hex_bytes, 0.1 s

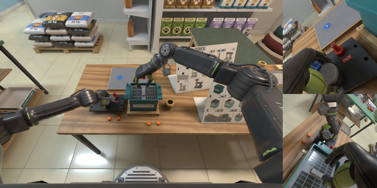R 12 482 432, 0 100 0, -100 0 0, 26, tips 15 26 124, 23 67 125, 6 67 125, -10 40 66, -22 39 60. L -218 620 409, 1 100 0, 0 0 -100, 43, tips 15 -15 124, 24 -73 125, 7 -73 126, -10 -43 56, -22 -42 50. Base. Head 0 52. Camera 681, 0 79 61, 100 0 0

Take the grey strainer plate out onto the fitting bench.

804801886800800800B9D80080080080080080080080080080080080080080080080380382682A7FD7F4B49800800800800800800800800800800800800800800800800800800800800
